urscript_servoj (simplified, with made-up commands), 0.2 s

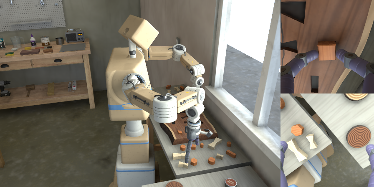R joints 115 67 -114 124 -84 7 -95, 302 -401 167, 0 0 -100, -50 -87 0, 126, tips 0 -74 146, 0 74 147. L joints 91 11 -111 78 -69 5 10, 421 149 64, -1 0 -100, 85 53 -1, 28, tips 0 23 144, 0 -22 146. Torso joints 592. Base. Camera 81 -1409 996, -2 89 -45, 100 0 -4
right: servoj([2.0082, 1.1707, -1.9926, 2.1584, -1.4598, 0.1192, -1.6588])
right: rq_move(0)
right: set_thumb([0.000, -0.074, 0.146])
right: set_index([0.000, 0.074, 0.147])
left: servoj([1.5873, 0.1865, -1.9410, 1.3655, -1.2092, 0.0861, 0.1804])
left: rq_move(198)
left: set_thumb([0.000, 0.023, 0.144])
left: set_index([0.000, -0.022, 0.146])
set_torso([0.592])
set_base([0.000, 0.000, 0.0000])

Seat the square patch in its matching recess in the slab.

right: servoj([2.0077, 1.1715, -1.9931, 2.1583, -1.4594, 0.1184, -1.6595])
left: servoj([1.6083, 0.1981, -1.9273, 1.3978, -1.2278, 0.0851, 0.1980])
left: rq_move(199)
left: set_index([0.000, -0.023, 0.146])
set_base([0.000, 0.000, 0.0005])
